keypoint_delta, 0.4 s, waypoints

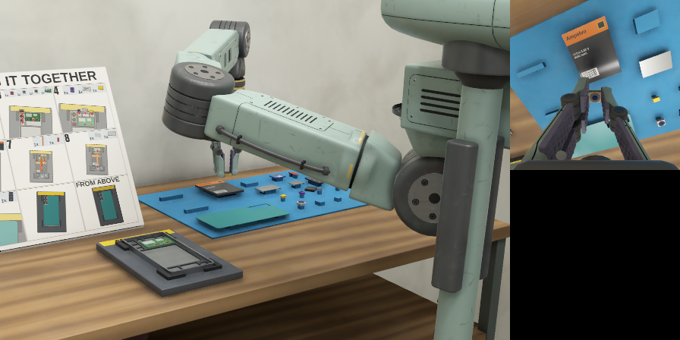R -43 405 1539, 0 100 1, 96 0 27, 15. Base. Camera 477, 1 26 97, 100 -3 0

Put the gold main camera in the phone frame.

R433499365507500494495500501
